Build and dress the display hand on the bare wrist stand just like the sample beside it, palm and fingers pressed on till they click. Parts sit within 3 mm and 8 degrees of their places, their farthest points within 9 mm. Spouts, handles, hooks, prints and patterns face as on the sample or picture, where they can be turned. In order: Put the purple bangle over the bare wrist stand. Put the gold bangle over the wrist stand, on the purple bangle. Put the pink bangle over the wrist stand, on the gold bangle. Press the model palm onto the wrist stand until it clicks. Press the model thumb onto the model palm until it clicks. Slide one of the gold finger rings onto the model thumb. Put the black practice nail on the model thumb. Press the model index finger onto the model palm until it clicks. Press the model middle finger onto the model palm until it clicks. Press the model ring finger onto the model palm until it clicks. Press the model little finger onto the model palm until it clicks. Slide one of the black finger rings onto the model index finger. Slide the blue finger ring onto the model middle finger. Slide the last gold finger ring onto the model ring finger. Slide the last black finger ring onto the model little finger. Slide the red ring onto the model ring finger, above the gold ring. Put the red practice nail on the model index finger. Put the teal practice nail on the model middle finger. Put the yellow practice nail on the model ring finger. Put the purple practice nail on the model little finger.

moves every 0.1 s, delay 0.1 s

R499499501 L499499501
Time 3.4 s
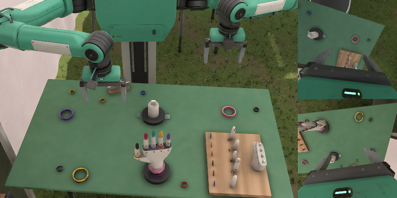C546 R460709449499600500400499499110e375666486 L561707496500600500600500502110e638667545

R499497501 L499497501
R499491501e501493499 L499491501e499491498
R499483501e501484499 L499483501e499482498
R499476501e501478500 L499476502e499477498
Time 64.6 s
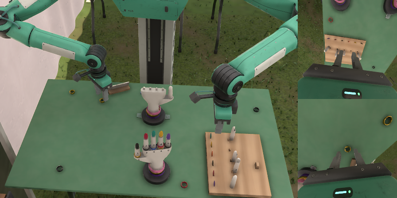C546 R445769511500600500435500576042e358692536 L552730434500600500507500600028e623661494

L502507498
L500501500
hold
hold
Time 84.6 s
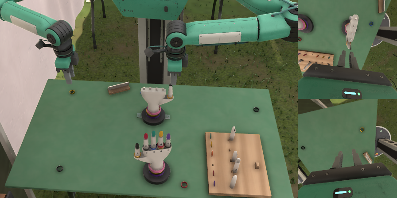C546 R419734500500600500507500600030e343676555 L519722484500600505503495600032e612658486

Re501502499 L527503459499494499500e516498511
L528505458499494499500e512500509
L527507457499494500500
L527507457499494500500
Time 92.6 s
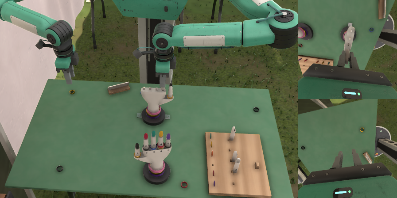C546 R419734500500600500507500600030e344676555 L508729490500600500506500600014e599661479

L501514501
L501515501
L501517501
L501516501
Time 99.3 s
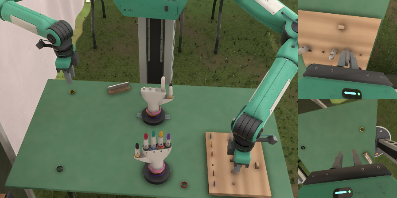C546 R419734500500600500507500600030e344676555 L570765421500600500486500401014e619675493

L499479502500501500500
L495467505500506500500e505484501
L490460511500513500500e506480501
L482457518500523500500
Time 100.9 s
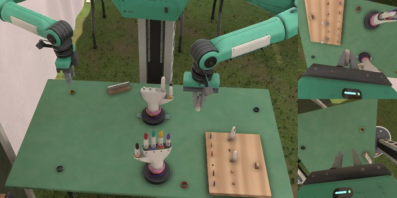C546 R419734500500600500507500600030e343677555 L534719459500600500402500522014e619654491

L471484529500537500500
L471484529501537500500
L471485529501536500500e478492486
L471486529500536500500e477491486
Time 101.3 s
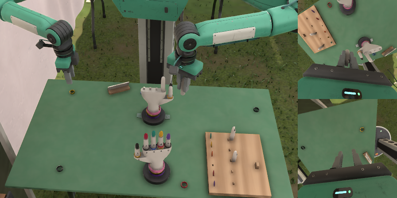C546 R419734500500600500507500600030e344677555 L521712471500600500429500571014e611651486

L471488529500536501500e476492487
L472490529501536501500
L474491528501534500500
L478495524500529500500
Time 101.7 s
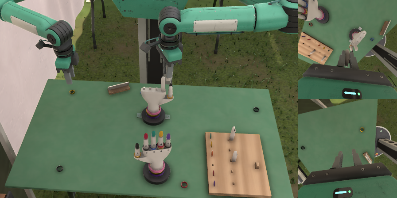C546 R419734500500600500507500600030e344677555 L509708484500600500476500597014e600649481

L482502519500523500500
L489512512500514500500
L496521506500506501500
L500531502500502501500
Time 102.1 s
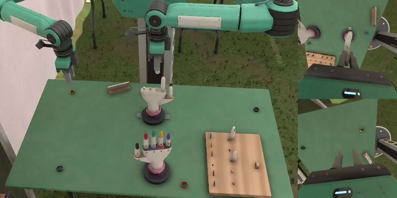C546 R419734500500600500507500600030e344677555 L502711491500600500505500600014e594652478

L502536501
L501530501
L501520501e498510499
L501511501e499504499
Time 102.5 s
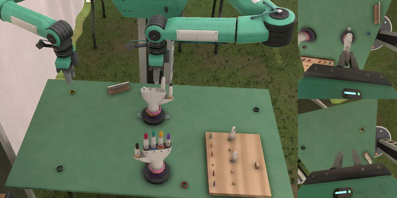C546 R419734500500600500507500600030e344676555 L502724491500600500506500600014e593659477

L501505501
hold
hold
hold
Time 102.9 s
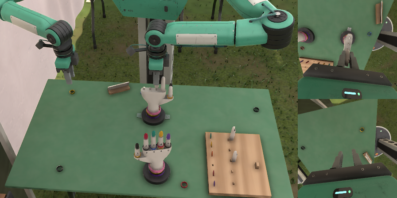C546 R419734500500600500507500600030e344676555 L502726491500600500506500600014e593659477

L500501501500501500500
L500504501
L500505501500501500500
L501504501
L501502501
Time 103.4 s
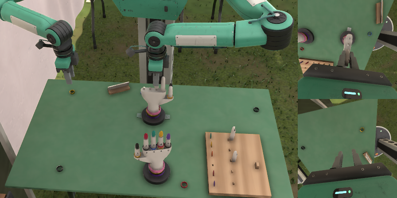C546 R419734500500600500507500600030e344676555 L502728491500600500508500600014e593661477

hold
hold
hold
L501505501
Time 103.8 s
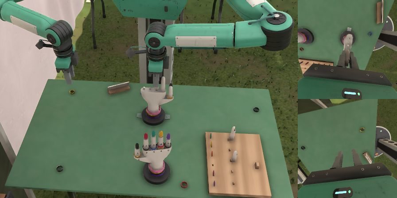C546 R419734500500600500507500600030e344676555 L502729491500600500508500600014e593661477

L501511501
L501514501
L501515501
L501516501
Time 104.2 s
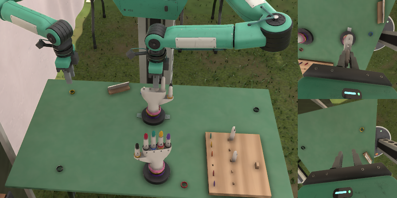C546 R419734500500600500507500600030e344676555 L502731491500600499508501600014e593662477

hold
L501509501
L501502501
L501499501
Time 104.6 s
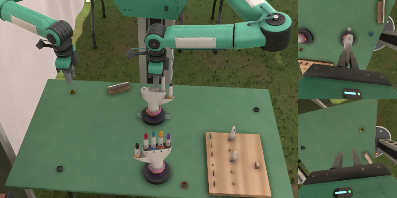C546 R419734500500600500507500600030e344677555 L502731491500600500508500600014e593662477

L501498501
L501497502
hold
hold
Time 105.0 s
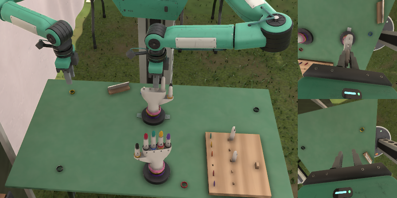C546 R419734500500600500507500600030e344676555 L502730491500600500508500600014e593662477

hold
L500498501
L500496501
hold
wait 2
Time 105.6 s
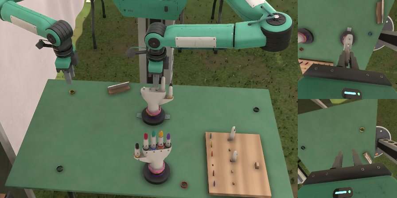C546 R419734500500600500507500600030e344676555 L502729491500600500508500600014e593661477

L501494501
L501489501
L501491501
hold
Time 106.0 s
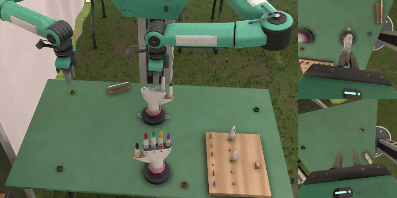C546 R419734500500600500507500600030e344676555 L502726491500600500508500600014e593660477

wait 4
L501500501
hold
hold
hold
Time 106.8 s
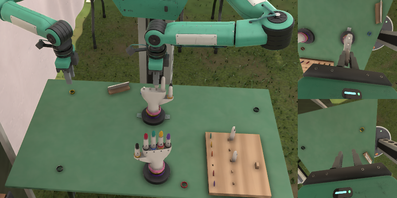C546 R419734500500600500507500600030e344676555 L502726491500600500508500600014e593660477

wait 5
L501502501
L501504502500499500500
L501505502
L501504501
L501503501
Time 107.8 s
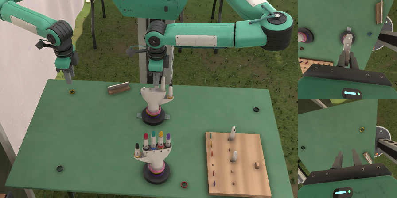C546 R419734500500600500507500600030e344676555 L502728491500600500507500600014e593661477

hold
hold
hold
L501507502
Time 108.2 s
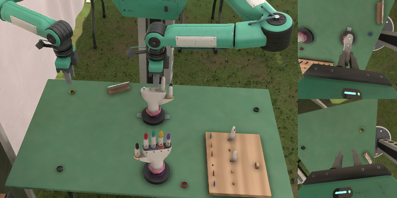C546 R419734500500600500507500600030e344676555 L502729491500600500507500600014e593661477

L501514502e498506500
Re501501499 L501516502e498507498
L502519502
L502520502
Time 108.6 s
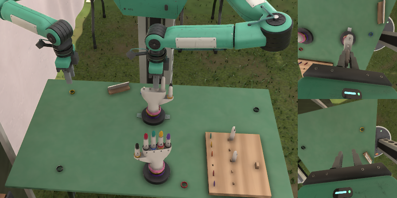C546 R419734501500600500507500600030e344677555 L502731491499600499507501600014e593662477

hold
hold
hold
L502514502
L502508502
